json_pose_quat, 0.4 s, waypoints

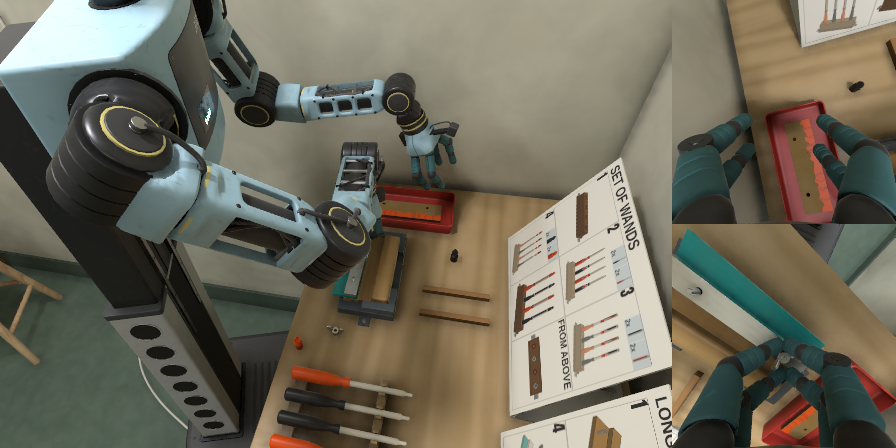R 348 76 67, 0 0 -100, -36 93 0, 0, tips 18 -7 130, 19 6 130, -19 8 130, -19 -5 130. L 544 190 130, 43 -14 -89, -54 -84 -12, 66, tips 19 41 131, 19 -41 131, -19 -41 131, -19 41 131. Base. Camera 275 -602 837, 1 69 -73, 99 -10 -7
{"right": {"position": [0.348, 0.076, 0.067], "rotation": [0.001, 0.183, -0.983, 0.000], "gripper": 0.000, "thumb": [0.018, -0.007, 0.130], "index": [0.019, 0.006, 0.130], "middle": [-0.019, 0.008, 0.130], "ring": [-0.019, -0.005, 0.130]}, "left": {"position": [0.544, 0.190, 0.130], "rotation": [0.007, 0.930, -0.286, 0.231], "gripper": 0.066, "thumb": [0.019, 0.041, 0.131], "index": [0.019, -0.041, 0.131], "middle": [-0.019, -0.041, 0.131], "ring": [-0.019, 0.041, 0.131]}, "base": [0.000, 0.000, 0.000]}

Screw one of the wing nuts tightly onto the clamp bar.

{"right": {"position": [0.347, 0.076, 0.067], "rotation": [-0.001, -0.321, -0.947, -0.001], "thumb": [0.018, -0.005, 0.130], "index": [0.019, 0.003, 0.129], "middle": [-0.019, 0.004, 0.129], "ring": [-0.019, -0.003, 0.129]}, "left": {"rotation": [0.006, 0.930, -0.286, 0.231], "ring": [-0.019, 0.042, 0.131]}}
